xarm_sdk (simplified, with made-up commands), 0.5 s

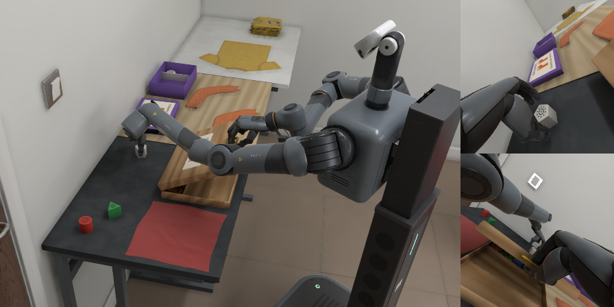R 448 117 161, 39 22 -89, 78 44 45, 3, tips 17 35 124, 24 53 124, 6 55 124, -13 41 65. L 791 243 52, 14 -11 -98, -79 59 -18, 60, tips 17 -9 123, 27 -85 125, 6 -85 124, -13 -40 67. Base. Camera -396 1210 1102, 50 -64 -58, -76 -65 5
right.set_servo_cartesian([447.6, 117.3, 161.3, 153.4, 0.0, 119.6])
right.set_gripper_position(25)
right.move_thumb(16.8, 34.5, 123.9)
right.move_index(24.0, 53.1, 124.5)
right.move_middle(5.6, 54.6, 124.4)
right.move_ring(-13.2, 40.7, 65.2)
left.set_servo_cartesian([790.8, 243.0, 51.6, -169.9, -0.2, -126.6])
left.set_gripper_position(527)
left.move_thumb(16.9, -9.0, 123.5)
left.move_index(27.1, -85.3, 125.1)
left.move_middle(5.6, -84.8, 124.4)
left.move_ring(-13.1, -39.9, 67.0)
base.move(0.0, 0.0, 0.0)

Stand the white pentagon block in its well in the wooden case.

right.set_servo_cartesian([447.5, 117.4, 161.6, 153.4, -0.1, 119.6])
right.set_gripper_position(5)
right.move_thumb(17.4, 36.2, 123.4)
right.move_index(24.0, 51.9, 124.3)
right.move_middle(5.6, 53.8, 123.9)
right.move_ring(-13.2, 40.7, 65.4)
left.set_servo_cartesian([793.3, 241.5, 36.9, -169.9, -0.2, -126.6])
left.set_gripper_position(468)
left.move_thumb(16.9, -13.4, 123.5)
left.move_index(27.0, -83.8, 125.1)
left.move_middle(5.6, -80.8, 124.5)
left.move_ring(-13.2, -39.9, 66.7)
